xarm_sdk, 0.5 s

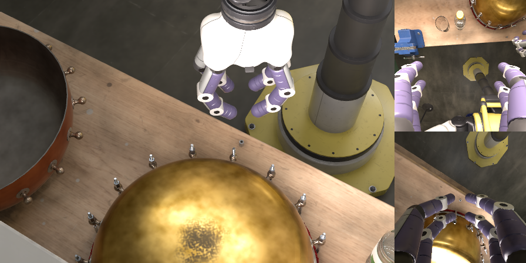R 599 -13 144, 0 0 -100, -62 78 0, 26, tips 30 -26 234, 29 26 235, -29 26 234, -29 -25 235. L 491 353 400, 0 0 -100, 0 -100 0, 202, tips 29 117 235, 29 -117 235, -29 -117 235, -29 117 235. Camera 1131 300 1101, -38 -31 -87, -58 81 -3
right.set_servo_cartesian([599.4, -12.7, 143.7, -180.0, 0.3, -141.7])
right.set_gripper_position(110)
right.move_thumb(29.5, -25.8, 234.4)
right.move_index(29.5, 26.0, 235.0)
right.move_middle(-29.5, 25.7, 234.3)
right.move_ring(-29.5, -25.3, 234.5)
left.set_servo_cartesian([491.4, 353.3, 399.6, 180.0, 0.0, 0.0])
left.set_gripper_position(850)
left.move_thumb(29.5, 116.8, 234.6)
left.move_index(29.5, -116.7, 234.6)
left.move_middle(-29.5, -116.7, 234.6)
left.move_ring(-29.5, 116.8, 234.5)

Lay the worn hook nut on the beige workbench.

finish()
